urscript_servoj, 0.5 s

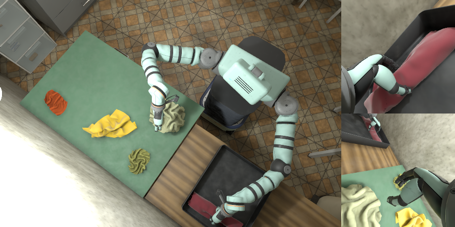R joints 103 87 -44 109 120 -95 55, 597 -237 163, 0 0 -100, 91 42 0, 40, tips 13 13 104, 18 66 105, 4 66 105. L joints 97 51 -49 62 79 -80 53, 806 241 1, 2 0 -100, -100 0 -2, 41, tips 13 -4 104, 17 -56 105, 3 -58 106. Torso joints 39. Base. Camera 748 -56 1245, -20 -15 -97, -57 82 -1
servoj([1.8033, 1.5131, -0.7638, 1.9023, 2.1030, -1.6499, 0.9585]) # right
rq_move(128) # right
set_thumb([0.013, 0.013, 0.104]) # right
set_index([0.018, 0.066, 0.105]) # right
set_middle([0.004, 0.066, 0.105]) # right
servoj([1.6953, 0.8982, -0.8500, 1.0809, 1.3779, -1.3932, 0.9268]) # left
rq_move(125) # left
set_thumb([0.013, -0.004, 0.104]) # left
set_index([0.017, -0.056, 0.105]) # left
set_middle([0.003, -0.058, 0.106]) # left
set_torso([0.039])
set_base([0.000, 0.000, 0.0000])

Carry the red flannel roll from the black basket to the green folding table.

rq_move(127) # right
servoj([1.6951, 0.8984, -0.8501, 1.0814, 1.3769, -1.3925, 0.9276]) # left
rq_move(172) # left
set_thumb([0.014, -0.021, 0.103]) # left
set_index([0.017, -0.046, 0.103]) # left
set_middle([0.003, -0.052, 0.104]) # left
set_base([0.000, 0.000, 0.0001])
